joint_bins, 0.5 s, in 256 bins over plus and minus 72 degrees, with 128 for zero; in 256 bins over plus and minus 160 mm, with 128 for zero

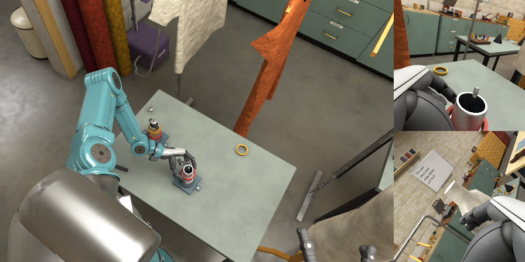R joints 97 44 -39 127 -123 81 -32, 427 -103 744, 46 89 0, 88 -46 -15, 96, tips 15 -12 123, 21 106 124, 4 106 125. L joints 52 78 -122 109 -81 -41 -147, 323 310 102, 32 -73 -60, -92 -39 -1, 35, tips 16 -13 124, 15 -81 125, 6 -45 63. Torso joints 470. Base. Camera 149 -106 1247, 20 45 -87, 96 -27 8

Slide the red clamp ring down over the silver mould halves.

128 128 128 128 128 128 128 255 128 128 128 128 128 128 128 128 128 121 118 128 115 126 121 134 52 128 128 128 128 128 128 128 128 128 128 128 128 128
